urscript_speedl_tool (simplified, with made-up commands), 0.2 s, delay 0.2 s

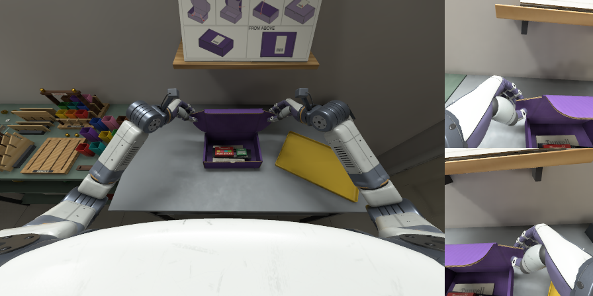R 200 444 441, -62 77 18, 28 0 96, 16, tips 15 31 124, 21 63 125, 4 61 125, -12 63 121, -28 62 109. L -117 445 439, 61 77 19, 29 0 -96, 16, tips 16 -31 124, 21 -63 125, 4 -61 126, -13 -62 121, -28 -63 110. Base. Head 0 57. Camera 1427, 0 84 54, 100 0 0

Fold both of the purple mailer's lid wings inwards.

right: speedl(in_tool([0.001, -0.002, 0.002, -0.12, 0.00, 0.14]), a=5)
right: rq_move(235)
right: set_thumb([0.000, 0.012, 0.000])
right: set_index([0.000, -0.012, 0.000])
right: set_middle([0.000, 0.000, 0.000])
right: set_ring([0.000, -0.012, 0.000])
right: set_little([0.000, -0.016, 0.000])
left: speedl(in_tool([0.006, 0.001, 0.000, 0.16, 0.01, -0.16]), a=5)
left: rq_move(245)
left: set_thumb([0.004, -0.017, 0.000])
left: set_index([0.000, 0.012, 0.000])
left: set_middle([0.004, -0.008, 0.000])
left: set_ring([0.000, 0.017, 0.000])
left: set_little([0.002, 0.020, 0.000])
set_base([0.000, 0.000, 0.00])
set_head([0.00, 0.00])
